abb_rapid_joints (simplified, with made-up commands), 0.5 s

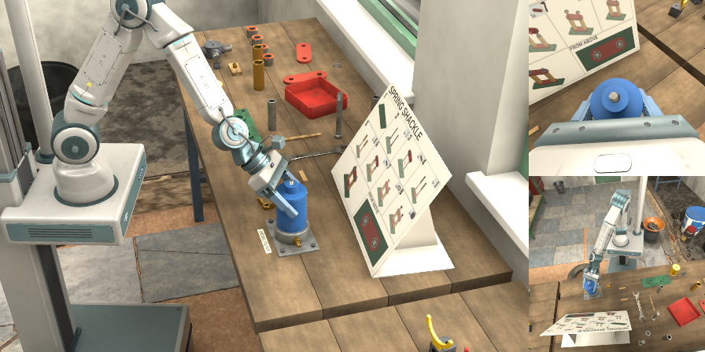R joints -14 26 -34 123 -49 -15 56, 607 -150 107, 68 -19 -71, -26 -97 1, 72. Torso joints 492. Base. Camera 625 -1486 1129, -6 81 -58, 100 5 -2
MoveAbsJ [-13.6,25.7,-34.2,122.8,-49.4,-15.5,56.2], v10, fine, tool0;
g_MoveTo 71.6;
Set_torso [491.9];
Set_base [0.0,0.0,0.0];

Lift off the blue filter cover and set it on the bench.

MoveAbsJ [-3.3,19.0,-21.7,121.1,-62.8,-7.3,65.9], v100, fine, tool0;
g_MoveTo 61.5;
